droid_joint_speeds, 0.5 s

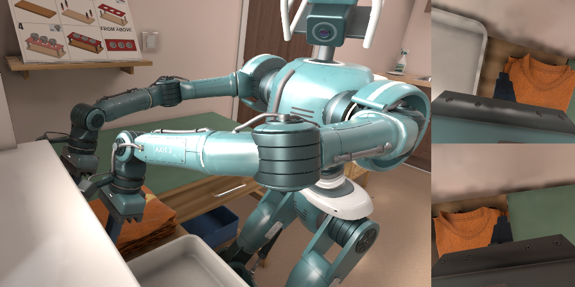R joints 80 25 -83 63 77 -69 18, 646 -139 88, 30 16 -94, 35 -93 -5, 0. L joints 94 14 -108 78 80 -70 83, 569 54 88, 29 6 -95, 27 -96 3, 0. Torso joints 353. Base. Camera 585 549 516, -40 -83 -39, -91 41 7

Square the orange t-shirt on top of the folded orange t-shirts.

[0.09, 0.04, 0.01, 0.10, 0.06, -0.19, -0.16, 1.00, 0.08, 0.02, 0.06, 0.07, 0.09, -0.10, -0.22, 1.00, 0.000, 0.000, 0.000, 0.000]
